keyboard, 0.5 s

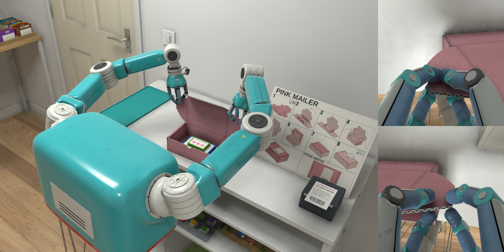R 205 791 1209, -13 99 11, 20 13 -97, 20, tips 0 -18 121, 17 0 120, 0 15 121, -16 0 120. L -35 802 1365, 13 98 -12, 97 -10 21, 1, tips 0 7 122, 7 0 123, 0 -7 123, -8 0 122. Base. Camera 968, 1 56 83, 100 -1 0

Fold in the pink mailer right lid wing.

R> a2 f10 w1 i1 q1 l1 x4 thumb 0 3 3 index -1 0 3 middle 0 -1 3 ring 1 0 3 L> x1 thumb 0 1 1 index 2 0 2 middle 0 -2 3 ring -2 0 3
